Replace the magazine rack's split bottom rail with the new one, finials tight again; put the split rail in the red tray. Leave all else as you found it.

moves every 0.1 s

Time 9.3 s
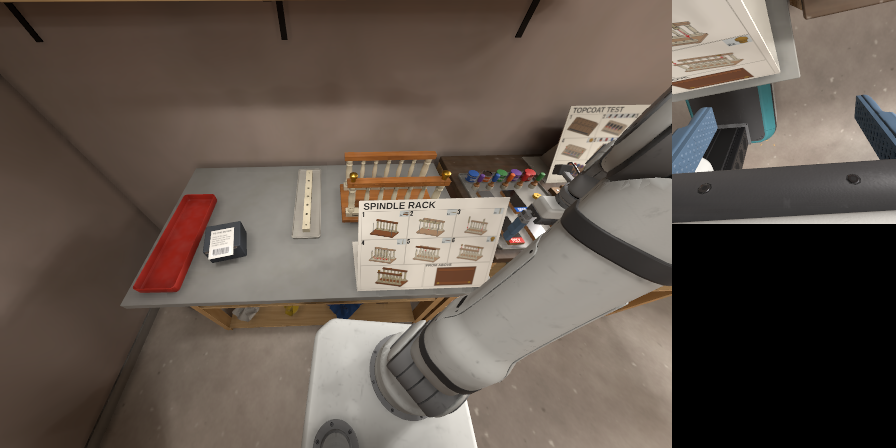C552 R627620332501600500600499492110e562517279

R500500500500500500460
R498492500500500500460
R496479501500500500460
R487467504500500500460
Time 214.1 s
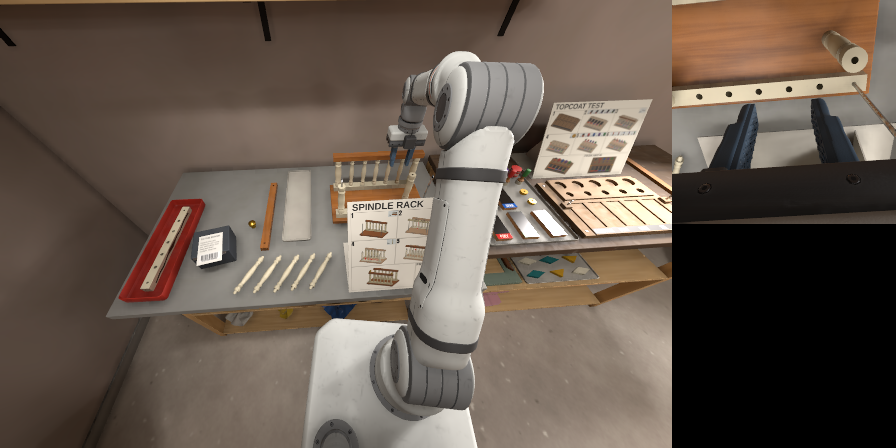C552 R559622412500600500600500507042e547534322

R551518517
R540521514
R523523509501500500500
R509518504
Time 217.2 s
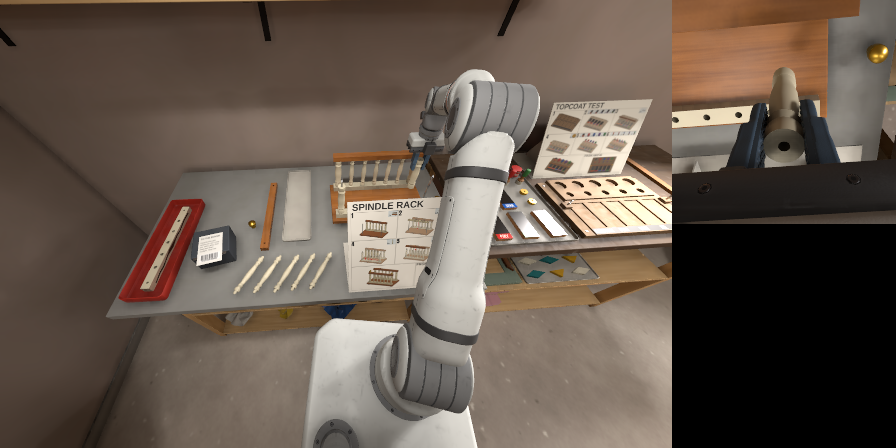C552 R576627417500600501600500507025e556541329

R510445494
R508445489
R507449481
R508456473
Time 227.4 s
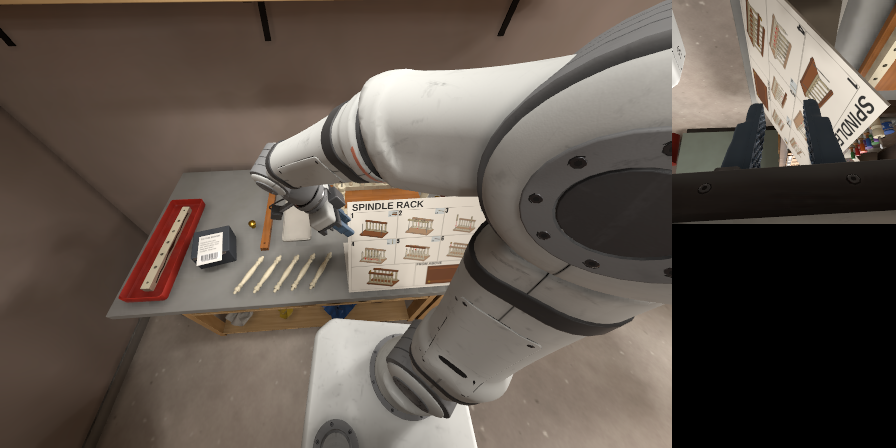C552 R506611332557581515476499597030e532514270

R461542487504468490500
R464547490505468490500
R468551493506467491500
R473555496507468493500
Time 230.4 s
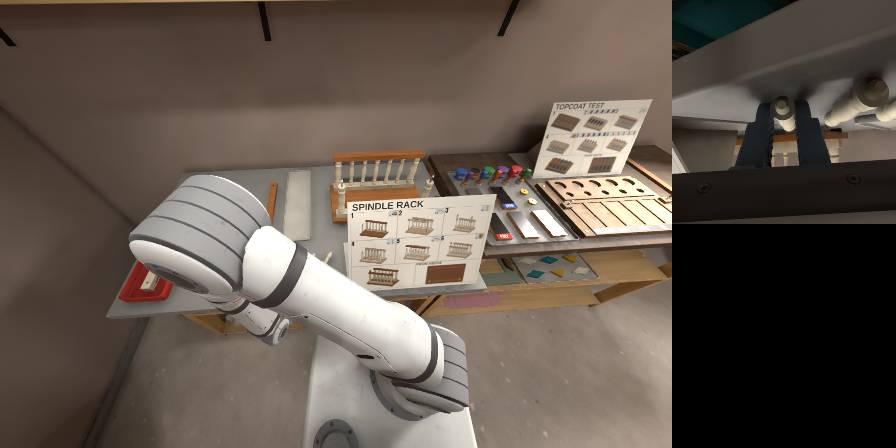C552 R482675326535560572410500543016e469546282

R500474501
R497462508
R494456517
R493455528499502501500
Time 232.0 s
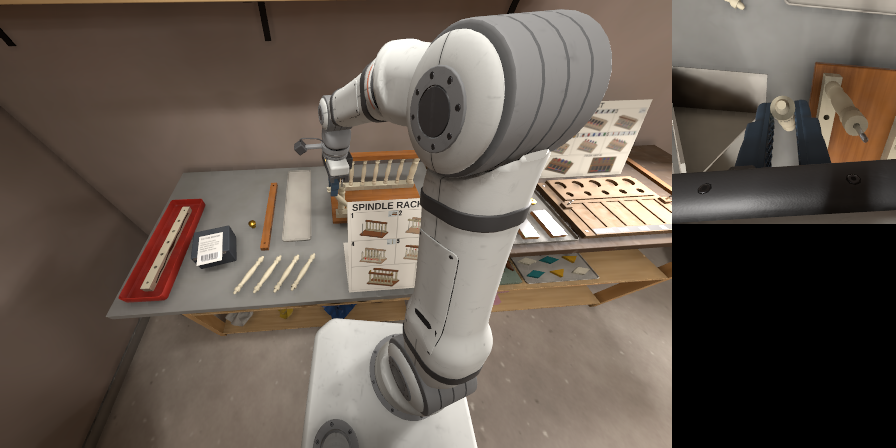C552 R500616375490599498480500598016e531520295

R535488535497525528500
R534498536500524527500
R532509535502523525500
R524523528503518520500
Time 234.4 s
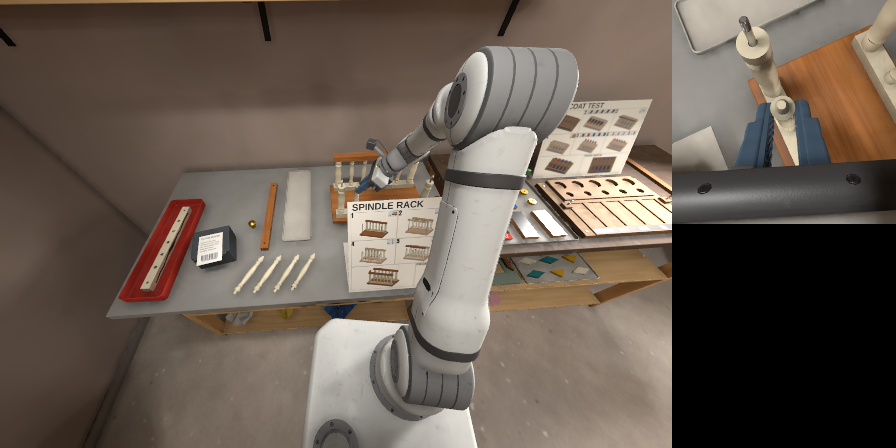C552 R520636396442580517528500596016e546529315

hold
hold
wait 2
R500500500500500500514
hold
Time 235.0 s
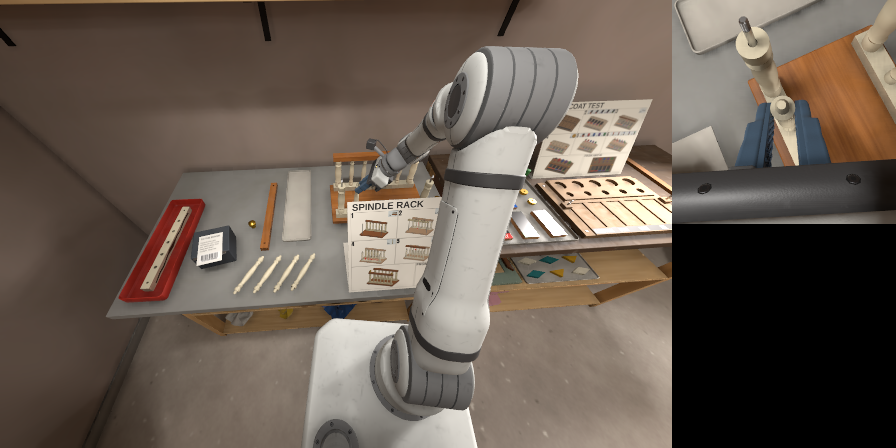C552 R520636396442580517528500596020e546529315

hold
hold
hold
R500492500
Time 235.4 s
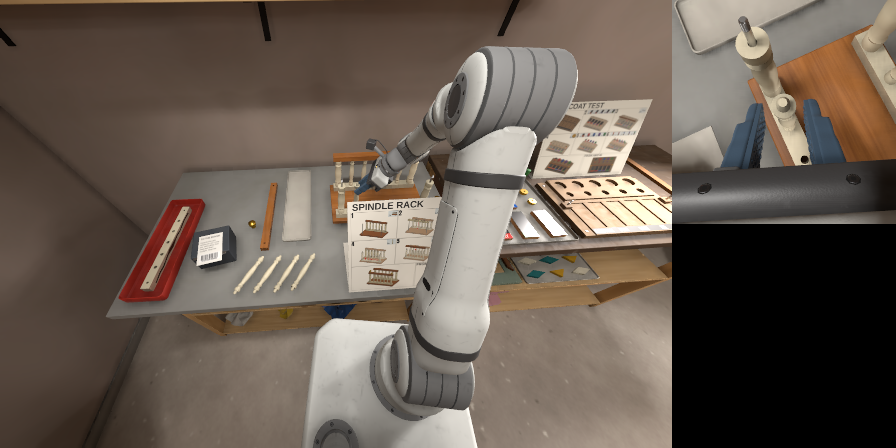C552 R520635396442580517528500596030e546529315

R500483500
R500472499
R500465499
R495463495499498499500
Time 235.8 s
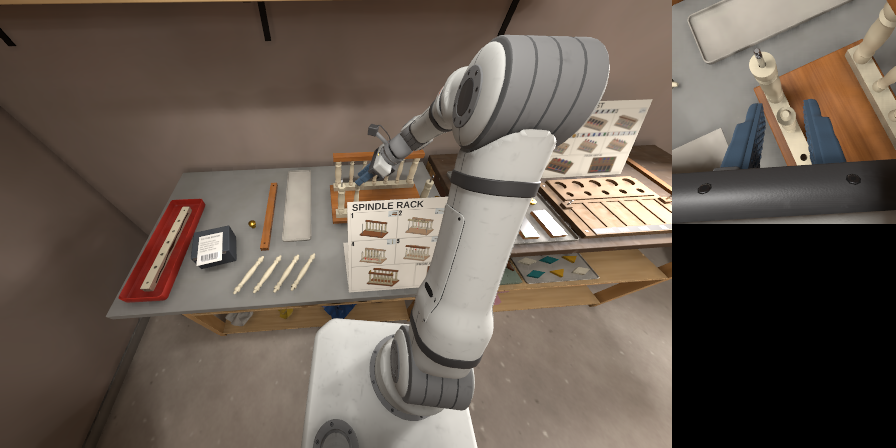C552 R520623395443580516528500596030e546525309

R487466490499496496500
R476477478498491489500
R465491464496483482500
R461505457497477475500
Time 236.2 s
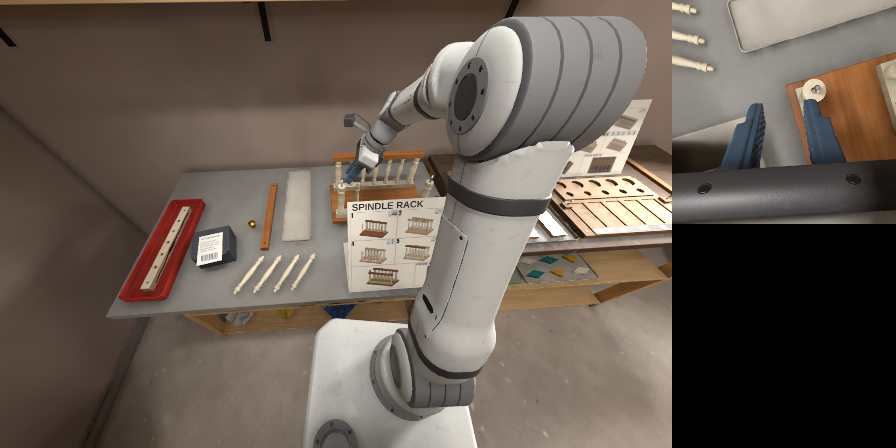C552 R508615384458591504509500600030e539521299

R462516454499475471500
R466522454502474470500
R470526455505473470500
R472530457508473471500
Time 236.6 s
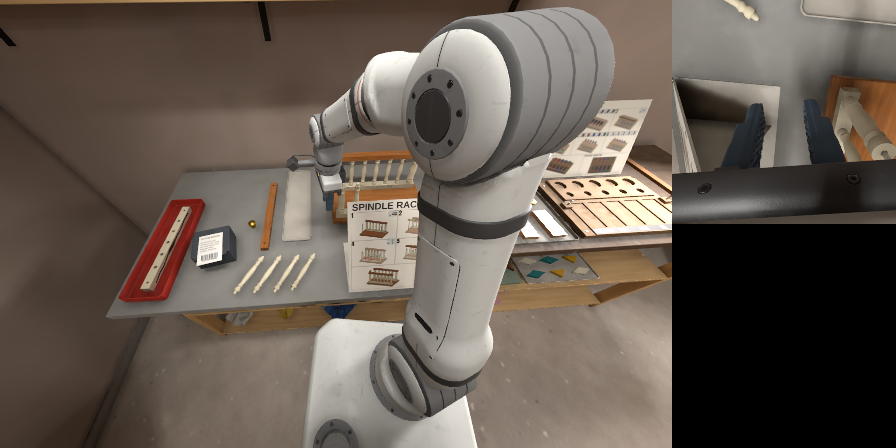C552 R493625364503600501470500595030e528519292

R474533458511473472500
R476534460514473474500
R476534462516473475500
R476535463519473477500
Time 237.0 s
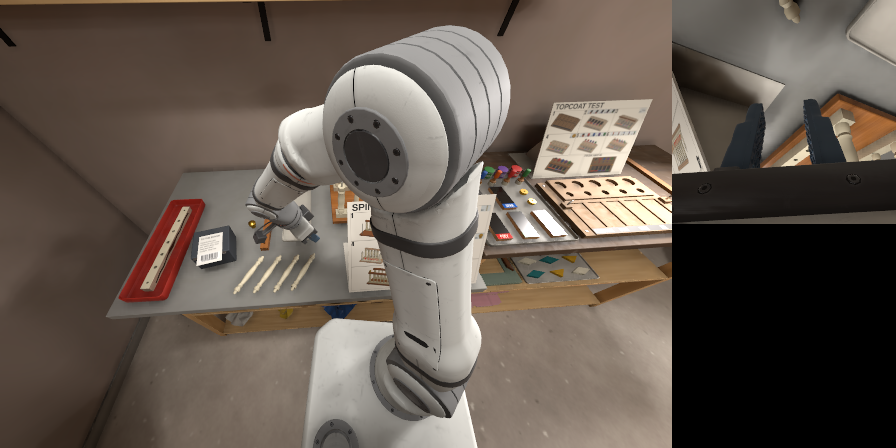C552 R482640346535588531435500576030e513521287

R475536464521473479500
R475536464521475483500
R475537465520478486500
R478532469515485491500
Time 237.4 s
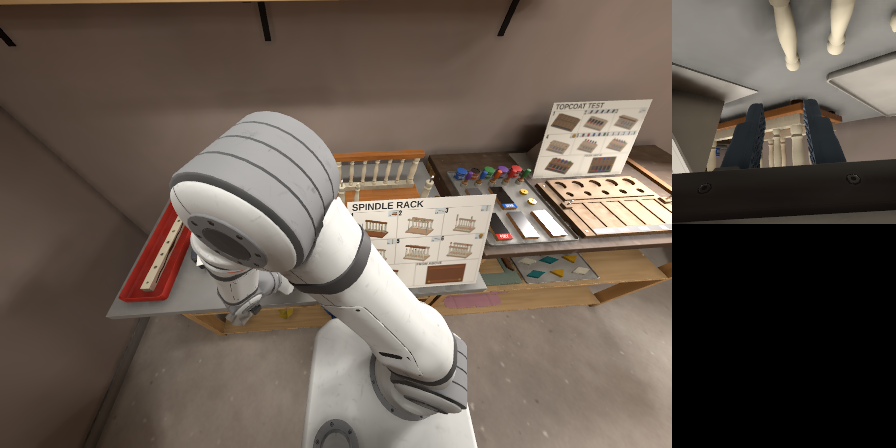C552 R471657330537564568412500548030e487531281

R483525476508492496500
R491515486
R497506495
hold
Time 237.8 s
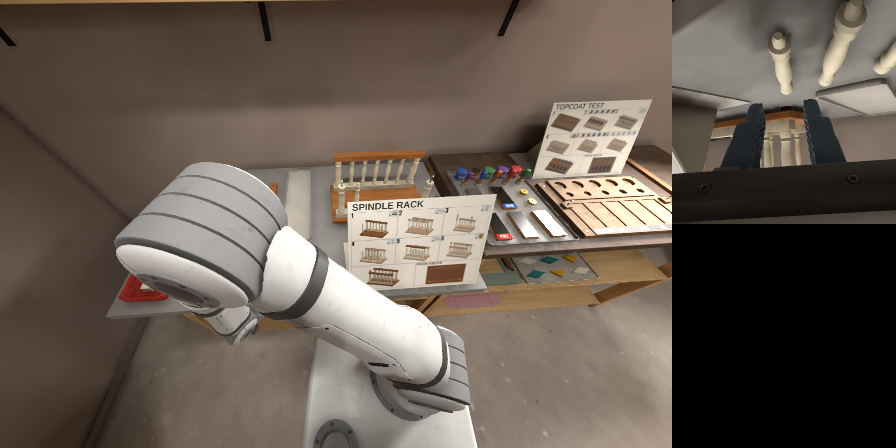C552 R467662325535560572410500544030e476539276

hold
R500511500
R500523500
R500527501
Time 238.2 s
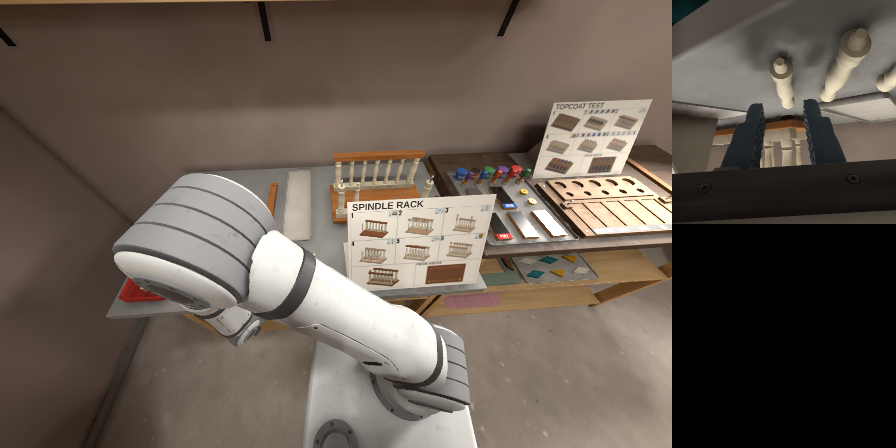C552 R467669325535560572410500544030e472542277

R500524501500499501500
R501516500
R500508500500500500500
R500503500
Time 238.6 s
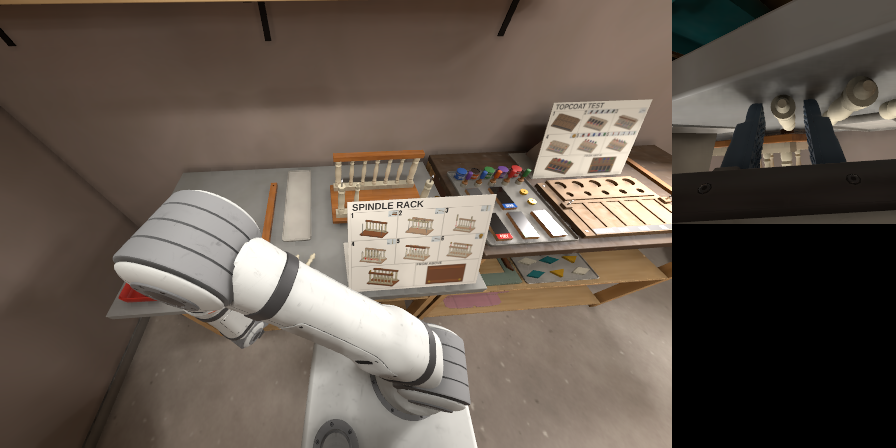C552 R467675325535560572410499544030e467548278

hold
hold
R500500500500500500470
hold
hold
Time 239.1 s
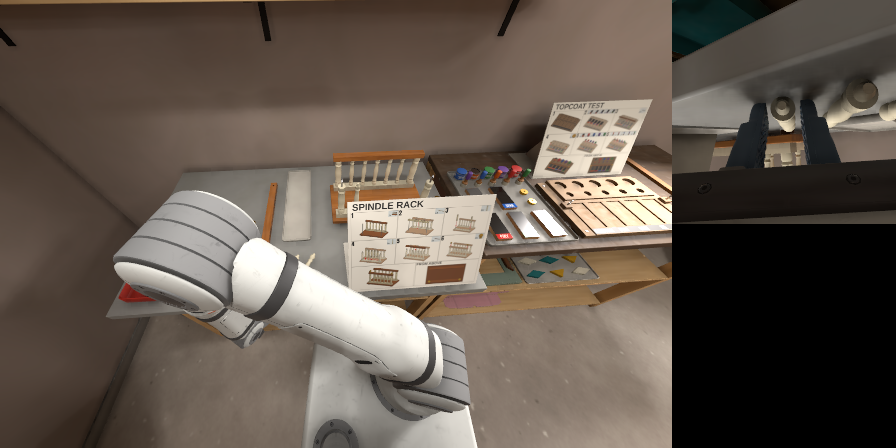C552 R467675325535560572410499544021e467548278

hold
hold
hold
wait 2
R500487500
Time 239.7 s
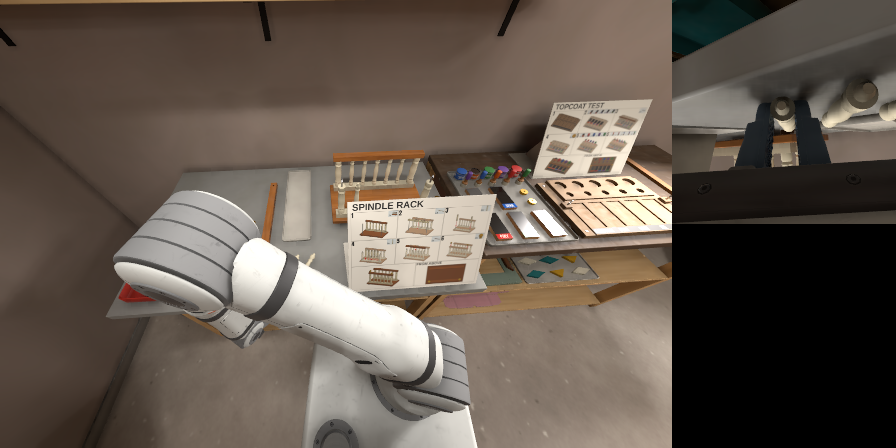C552 R467675325535560572410499544016e467548278

R501474501
R504461509
R507453520
R512451531
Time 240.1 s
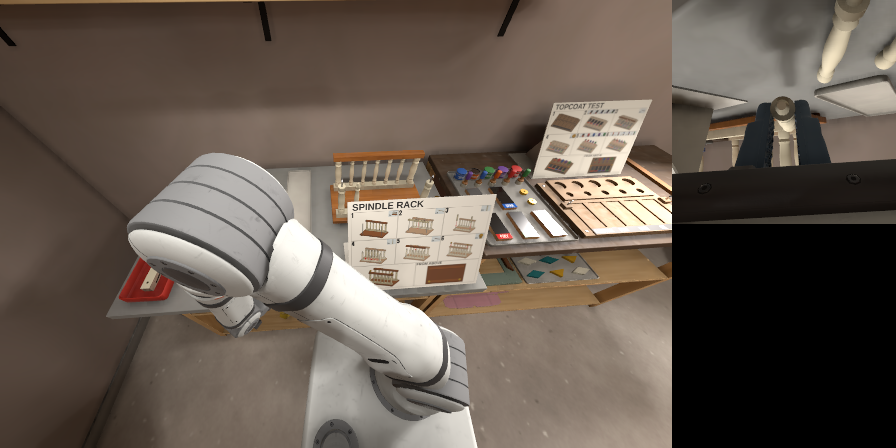C552 R468662328534560572410499544016e480536279

R517454537
R521457540498503501500
R525460540494507504500
R529463537486515509500
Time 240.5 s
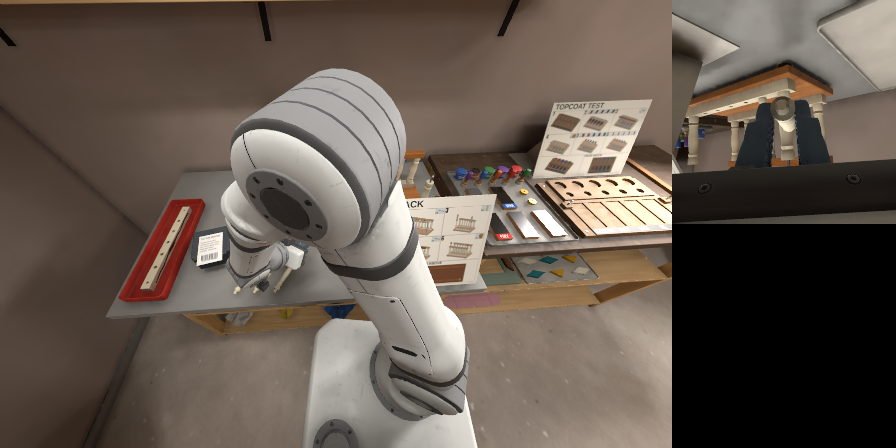C552 R478640347536565567413499549016e502524283

R531465533480522514500
R532467531478525518500
R533468530479526521500
R535470529480526523500
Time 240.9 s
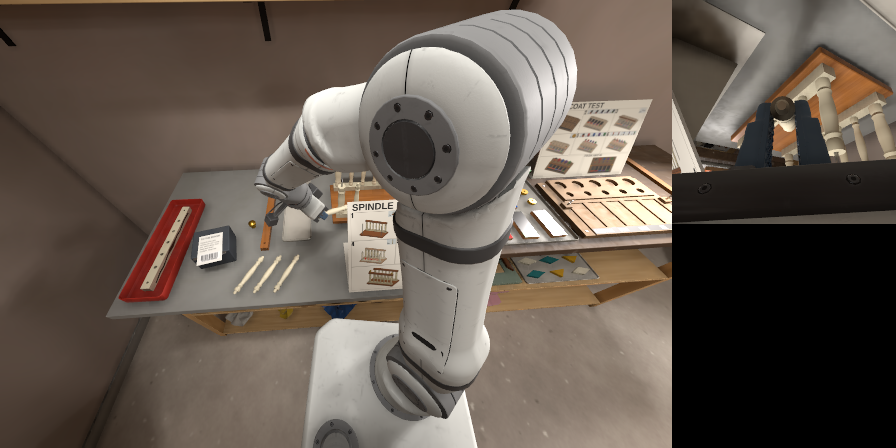C552 R492625361533590529436499577016e521518285

R536471529483526525500
R537474530486526527500
R538477531488526529500
R540483534491526530500
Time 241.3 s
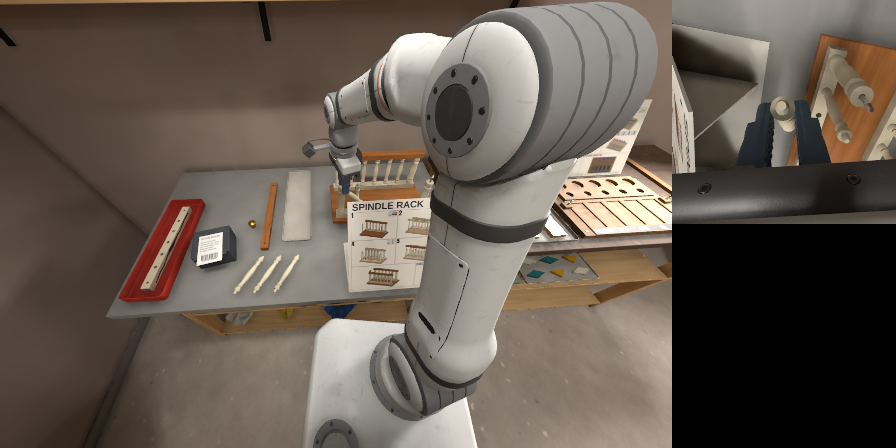C552 R509614374498600500471500596016e533518291

R541489536494527530500
R540500537498527530500
R537511537501525529500
R529527532502521524500
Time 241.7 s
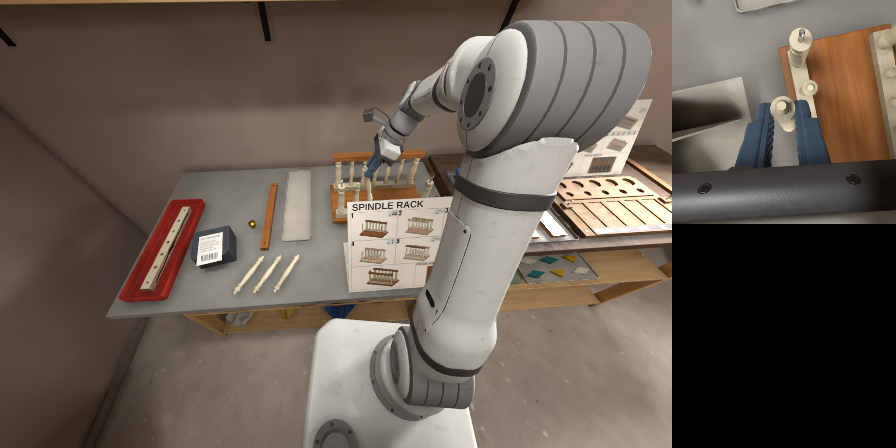C552 R527613390455589504510500600016e545522303

R520539523503516517500
R510539512502509509500
R503532503
R499519500
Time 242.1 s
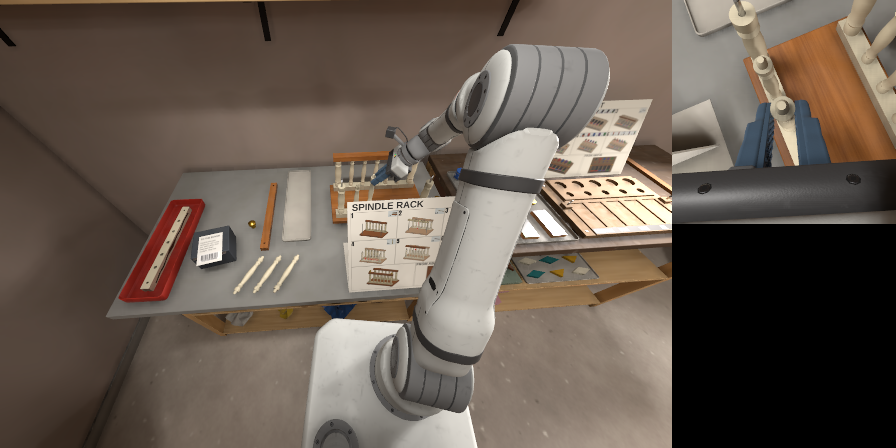C552 R533629397442580514525500597016e551528313

R498506499500500500500
hold
R500499499
R500501500
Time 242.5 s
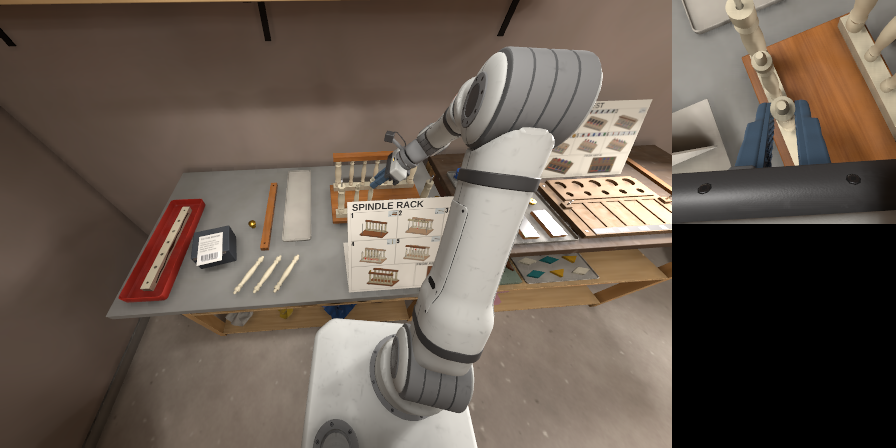C552 R532631397442580514525500597016e551529314

R500502500
R500504500
R500505500
R500506500
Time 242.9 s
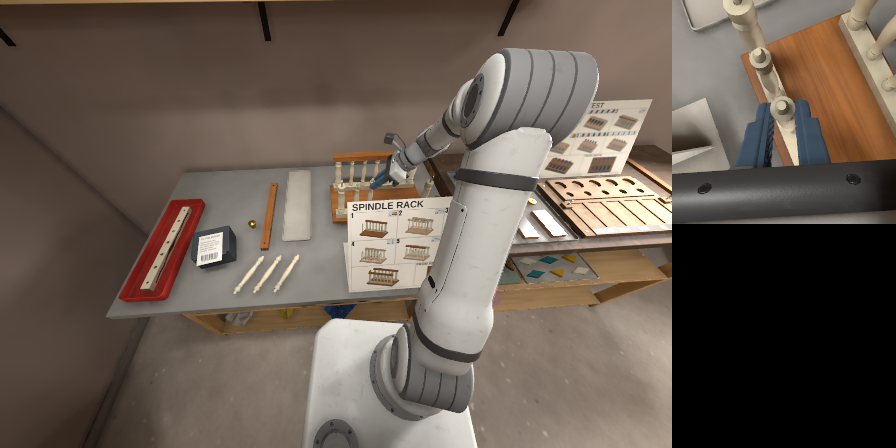C552 R532632397442580514524500597016e551529315

R500505499
R500505499
R500505500
R500506500
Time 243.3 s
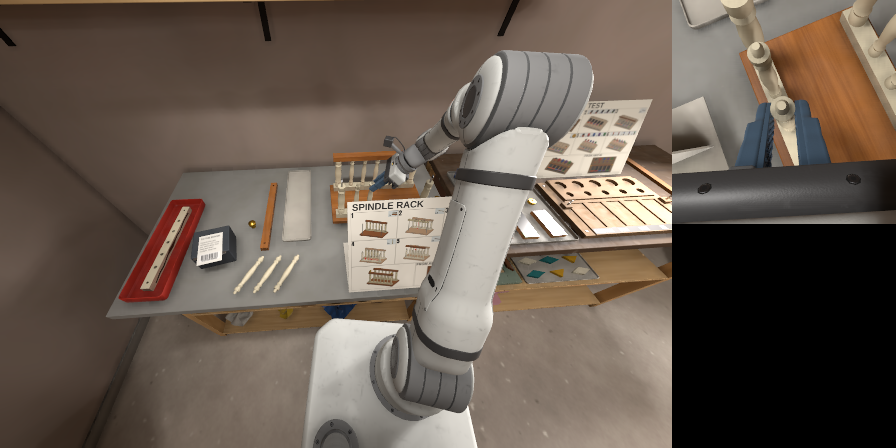C552 R532635397442580514525500597016e552530316

R500505500
hold
hold
R500501500
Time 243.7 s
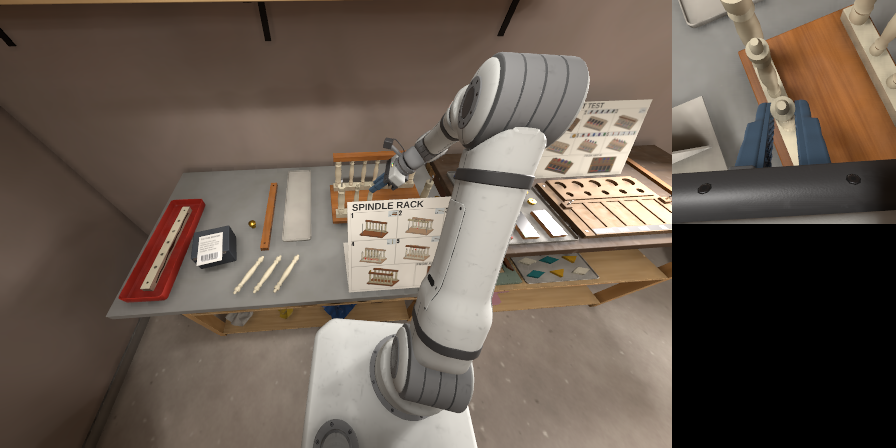C552 R532636397441580514525500597016e552531317

hold
hold
hold
hold
hold
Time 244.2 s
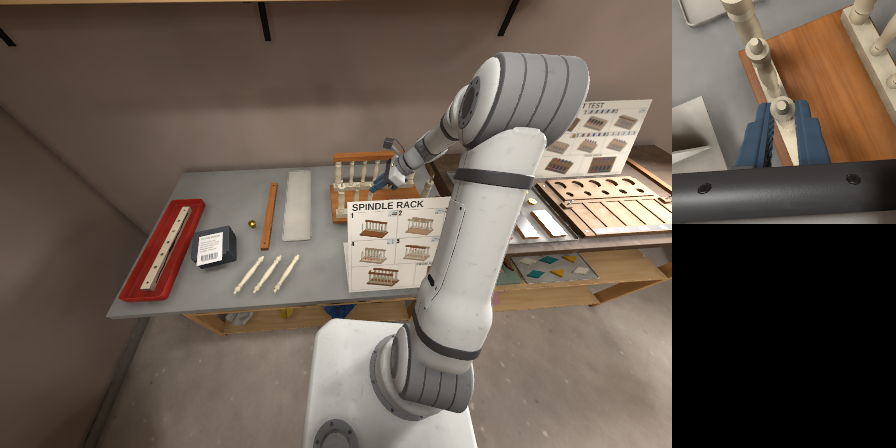C552 R532636397441580514525500597016e552531317

hold
hold
R500501500500500500514
hold
hold
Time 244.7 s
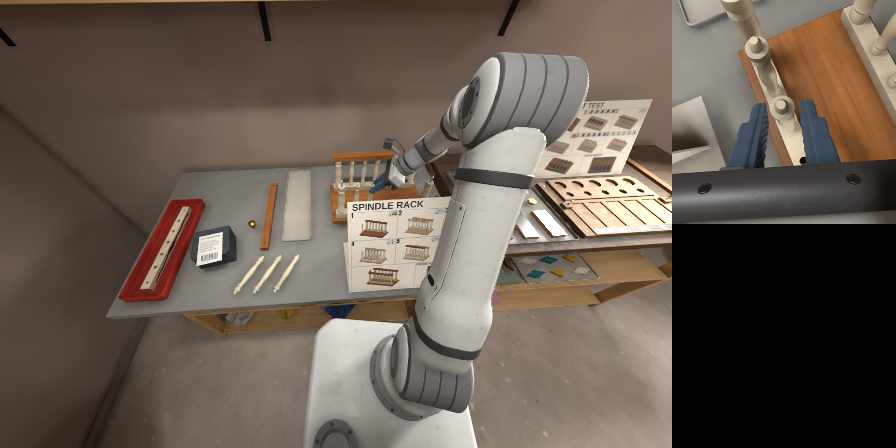C552 R532636397441580514525501597029e552531317

hold
R500496499
R500487500
R500477500
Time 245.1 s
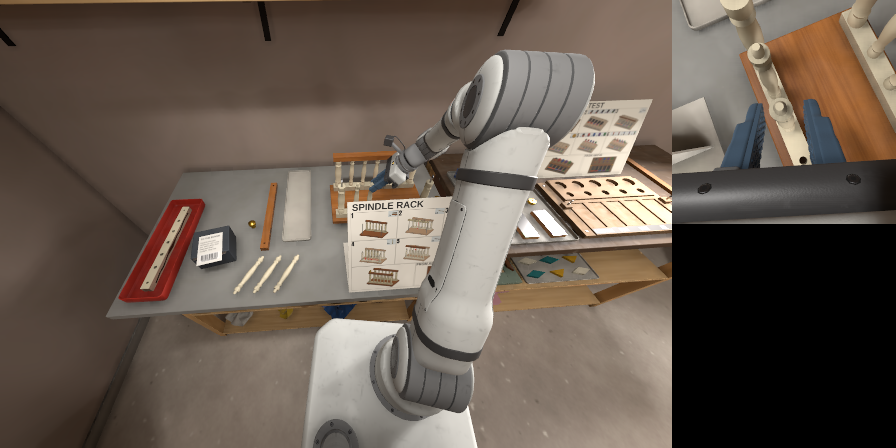C552 R532632397441580514525500597030e552530315

R500469499
R498465499500500499500
R491467495500499498500
R480474489499496496500
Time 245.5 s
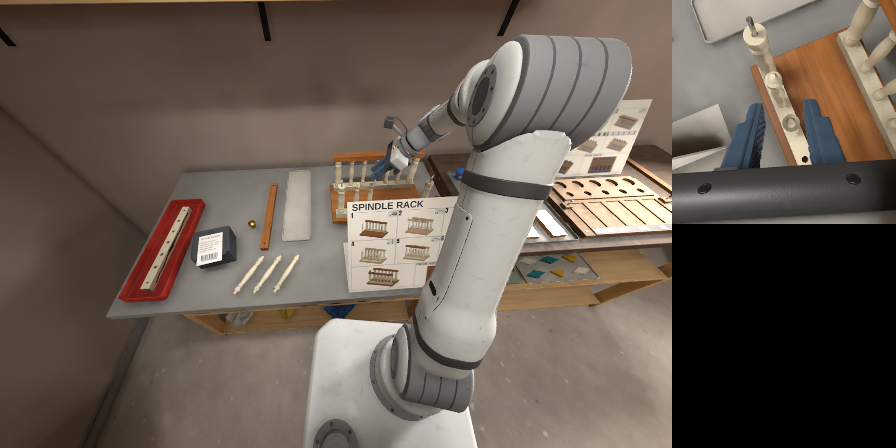C552 R530618395443581514523500597030e549525308

R467483480498491491500
R457493473498486485500
R454503468498482479500
R456510465499480476500
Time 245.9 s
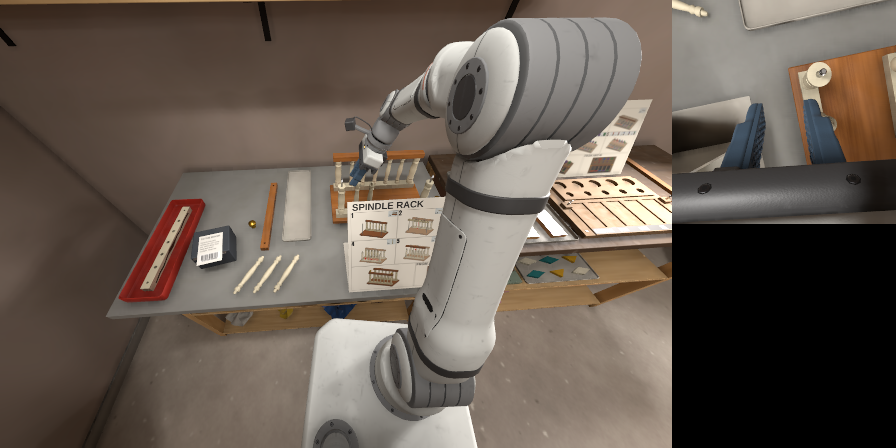C552 R511617383464593501501500600030e540521300

R459514465501479476500
R461517465503478476500
R462521465505478477500
R464523465507479477500
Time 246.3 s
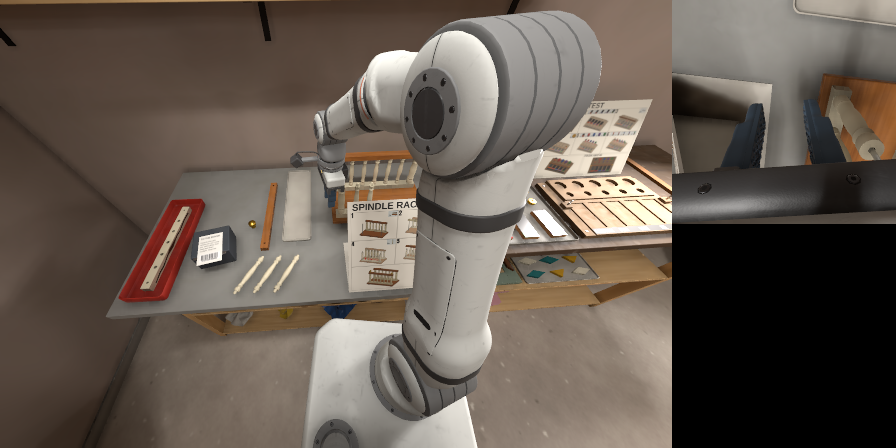C552 R494625368500600501469499595030e528520294

R466524465509479477500
R467525465510479478500
R468527466512479480500
R468528467514479481500
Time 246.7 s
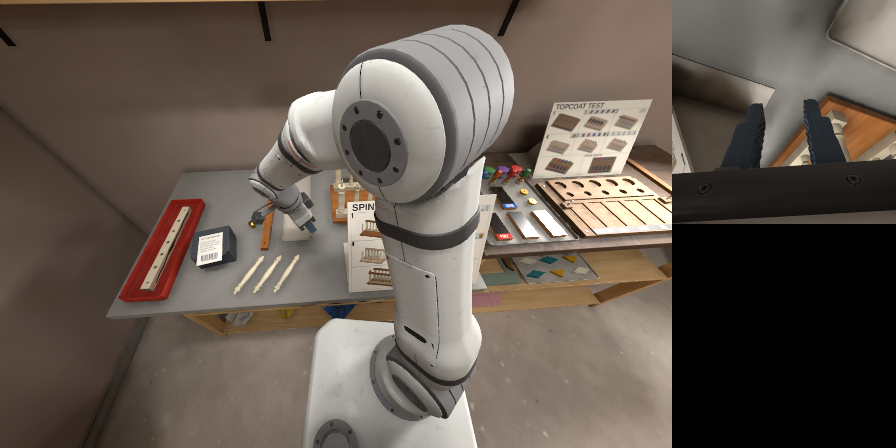C552 R479636352529593523440499580030e515521289

R469528467515479482500
R469529467517479483500
R470530467518479484500
R469530467518480486500
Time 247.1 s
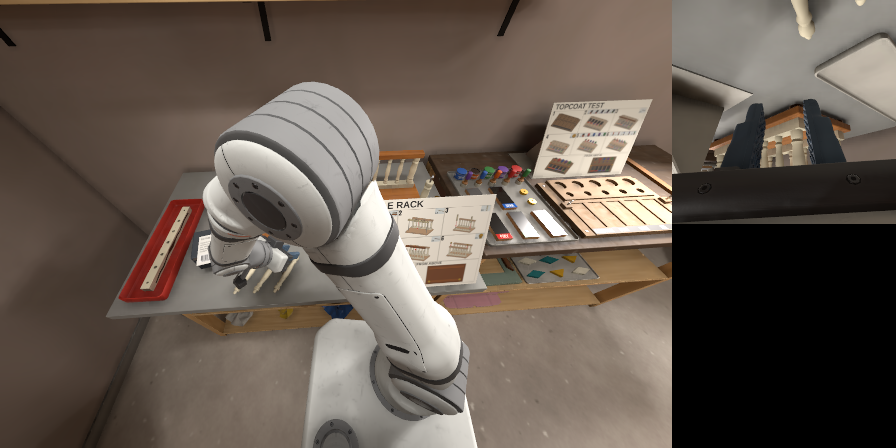C552 R465649338538574556418500557030e494528284

R470530468516483490500
R473528469512487494500
R479523474507492497500
R486517482503497499500
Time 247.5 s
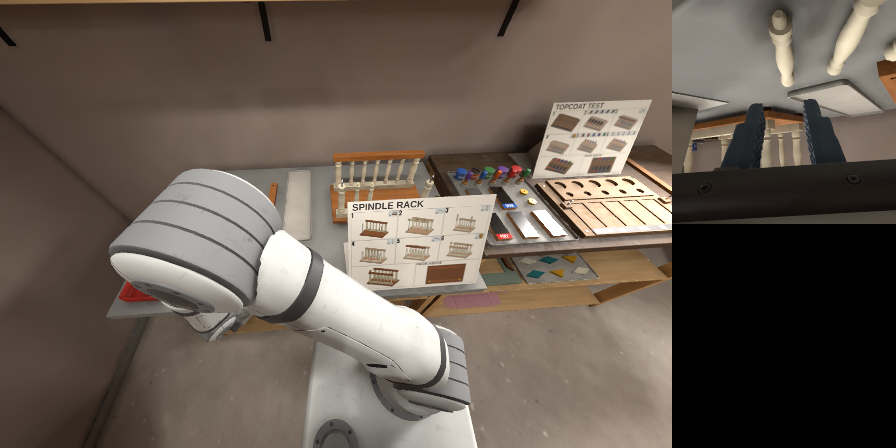C552 R455661325533560572410499543030e475540275

R494509492
R498502498500500500500
hold
hold
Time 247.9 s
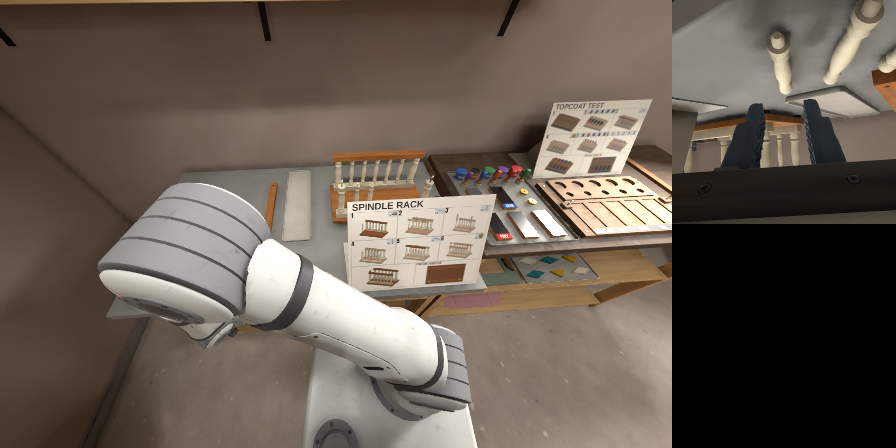C552 R453662324533560573409499542030e472542274

R501512501
R501523501
R500527500
R500524500
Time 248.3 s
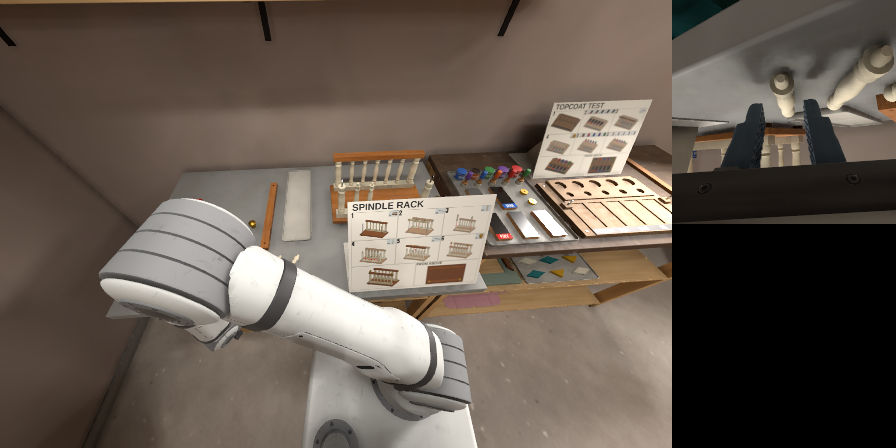C552 R454671324534560573410499543030e467548275

R500516500
R499508500
hold
hold
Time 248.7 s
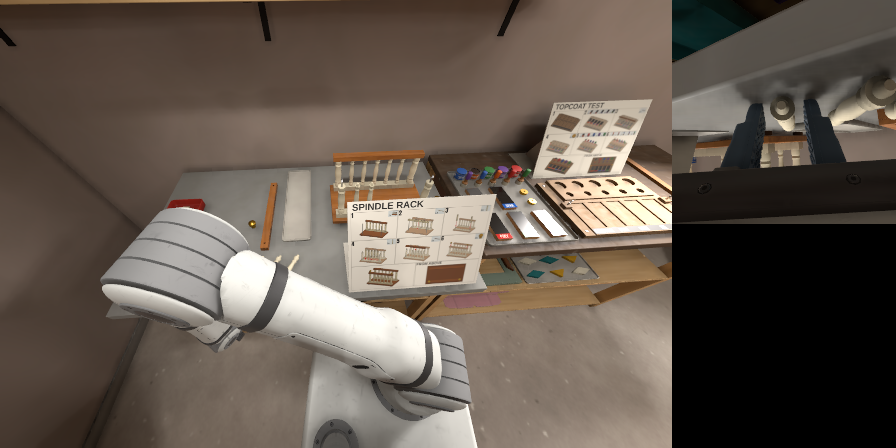C552 R453675324533560573410499543030e464551275

R501500500499499500470
hold
R500500500500500500500
hold
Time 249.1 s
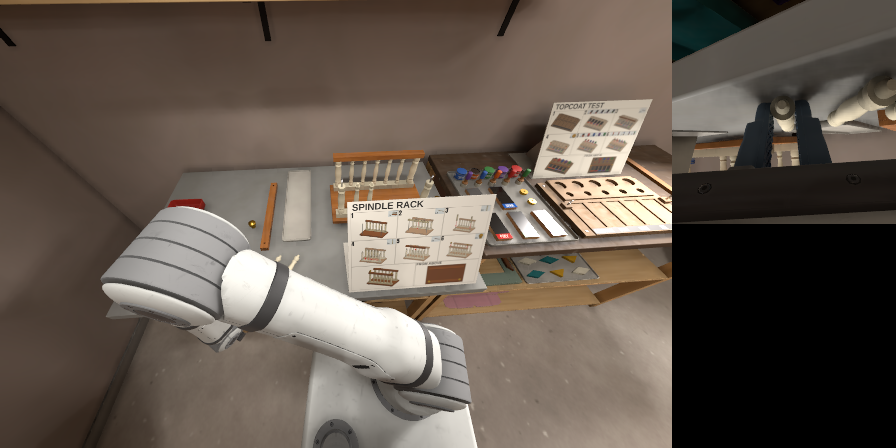C552 R453675324533560573409499542017e464551276

hold
hold
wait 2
R500488500
R501474501
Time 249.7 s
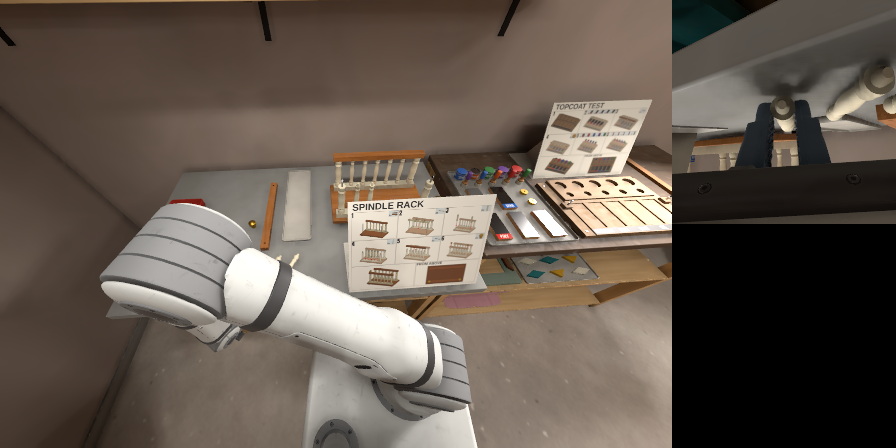C552 R454671324533560573409499542016e465550275

R503458505
R506449511
R513448521
R519451530
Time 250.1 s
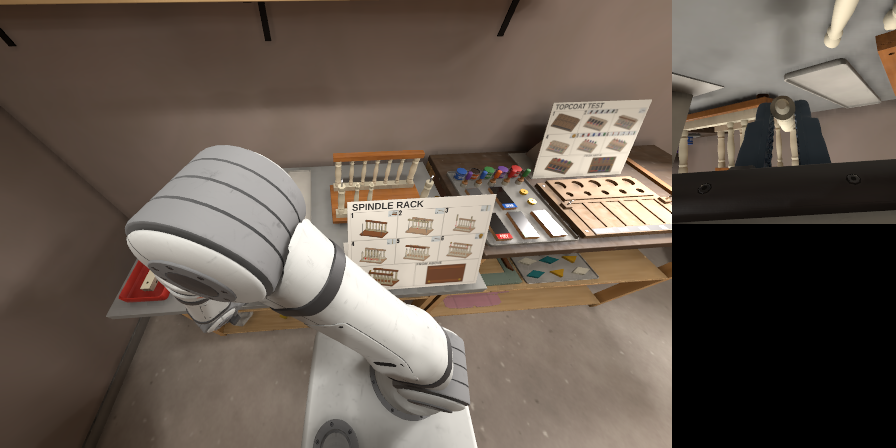C552 R457650331533561572409499542016e480535276

R524457536
R529462538
R533466539500501500500
R536470538497504502500
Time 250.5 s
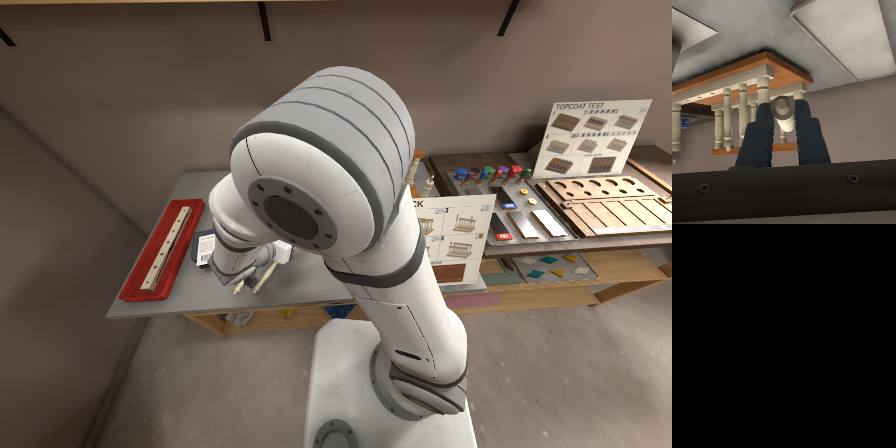C552 R471634348534562571410499543016e500524280

R540475536491511505500
R543478533485518509500
R545480529480522514500
R545482527479525518500
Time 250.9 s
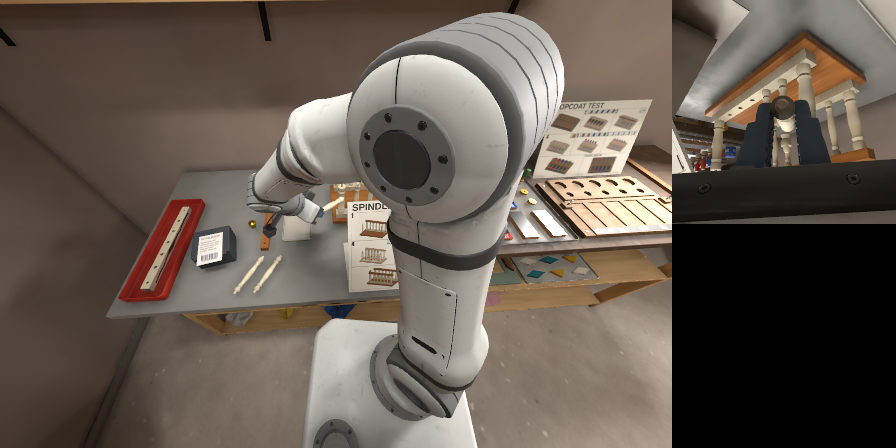C552 R490624362537582543426499567016e518519283

R545482525481526520500
R545483523482526522500
R546483522484526524500
R547483522487526525500
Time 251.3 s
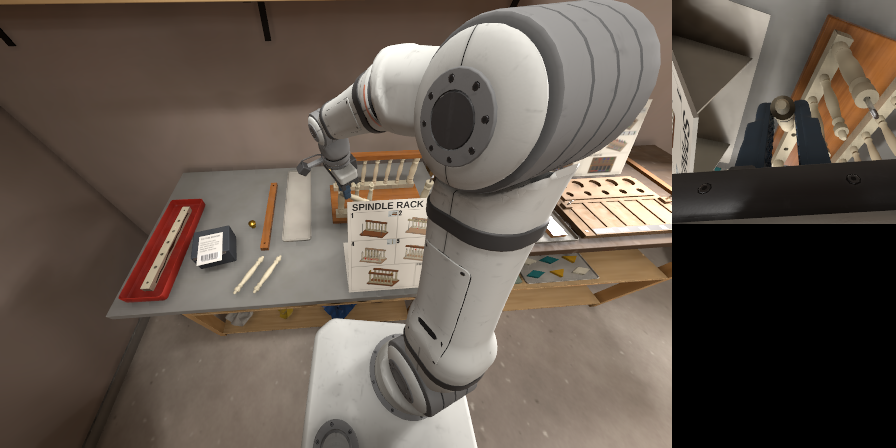C552 R511617372515599508458499591016e529518288

R546484523490526526500
R546485524493526528500
R546488526495526528500
R546492529498526528500
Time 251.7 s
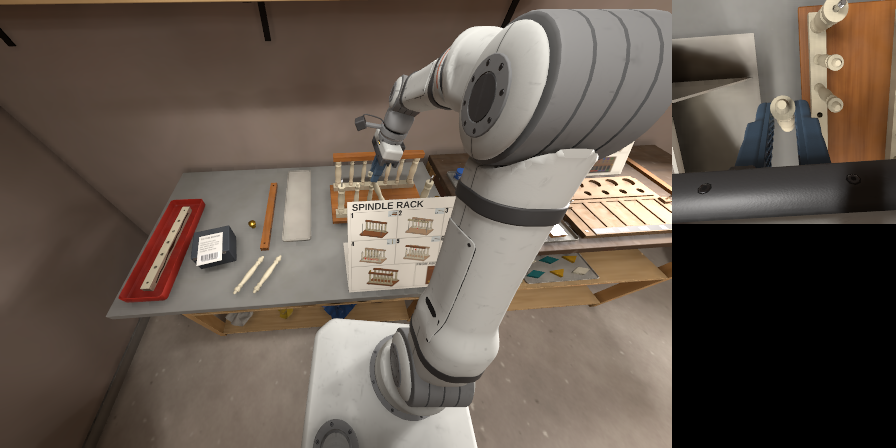C552 R529611381479598499491499600016e541519295

R540503532501525527500
R534514532503523525500
R523528528504518519500
R513539521503513513500
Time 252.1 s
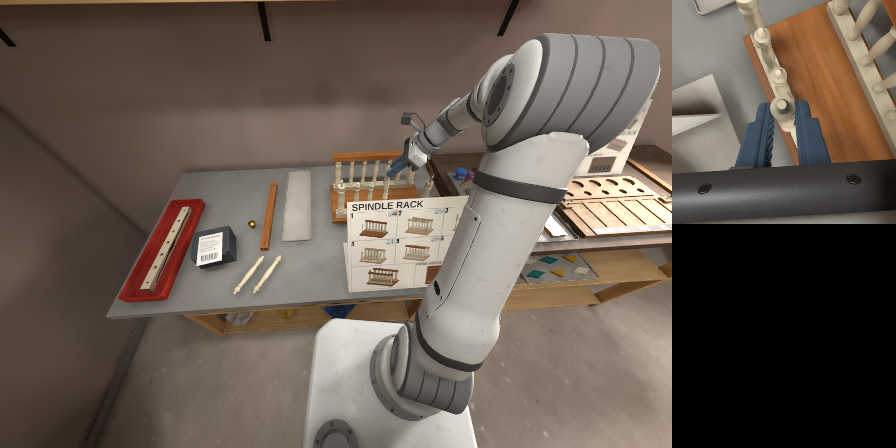C552 R544619396446582516527499596016e553525306

R504539511502507507500
R501532503501503502500
R500518499
R499505499500500500500
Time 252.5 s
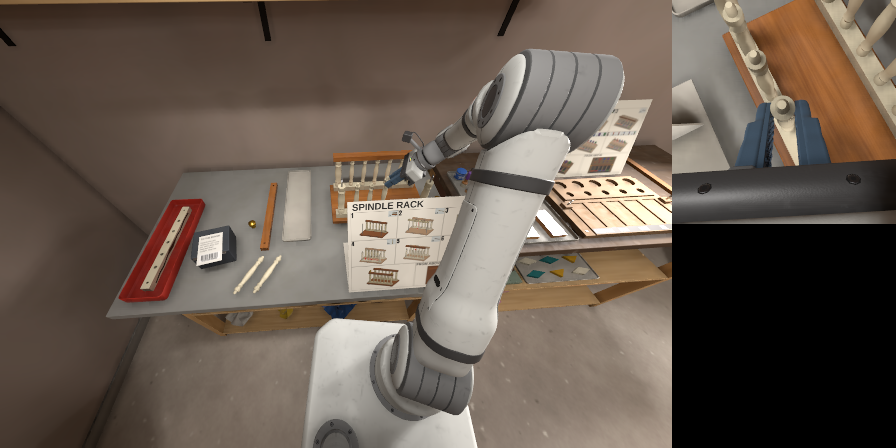C552 R545631398443580520531499595016e556529313

R499500499
hold
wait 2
R500501500
R500503500
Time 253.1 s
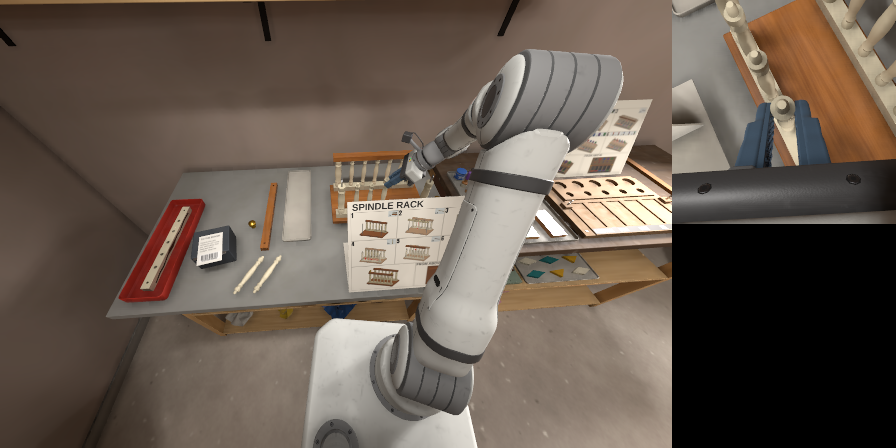C552 R545631398443580519531499595016e556529314

R500505500
R500505500
R500505500
R500506500
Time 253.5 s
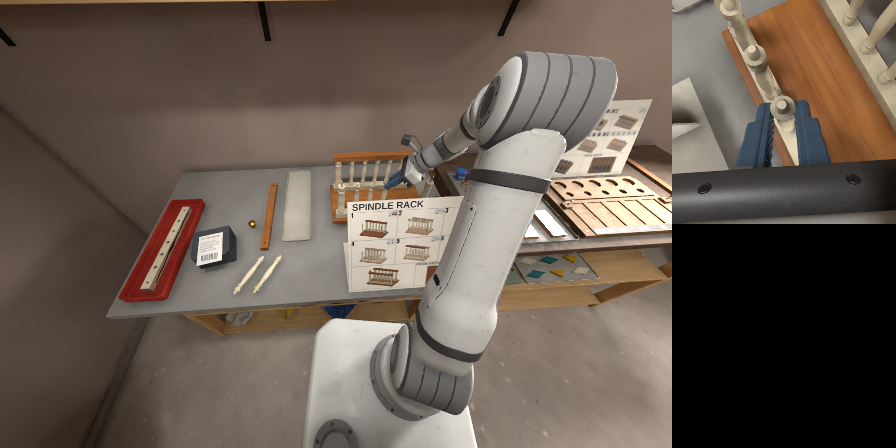C552 R545633398443580519531499595016e557530315

R500506500
R500505500
R500505499
hold
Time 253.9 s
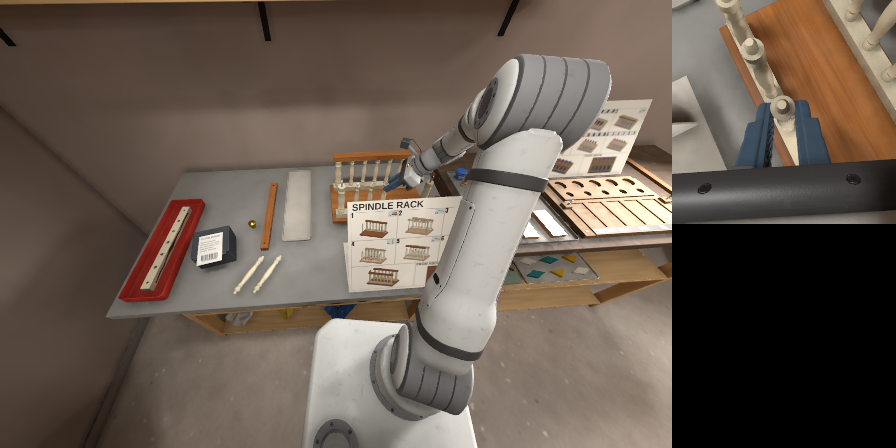C552 R545636397443580519531499595016e557531316

R500501500
R500500500
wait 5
R500500500500500500514
hold
